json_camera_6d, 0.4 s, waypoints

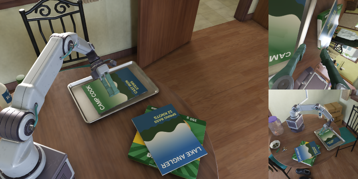R -93 11 1012, 50 86 4, 39 -18 -90, 45. Camera 862, 0 -67 -75
{"arm": {"position": [-0.093, 0.011, 1.012], "rotation": [0.774, -0.470, 0.424, 0.386, -0.180, -0.905], "gripper": 0.045}}

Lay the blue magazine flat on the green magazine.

{"arm": {"position": [-0.017, 0.066, 0.994], "rotation": [0.902, -0.325, 0.285, 0.225, -0.211, -0.951], "gripper": 0.045}}
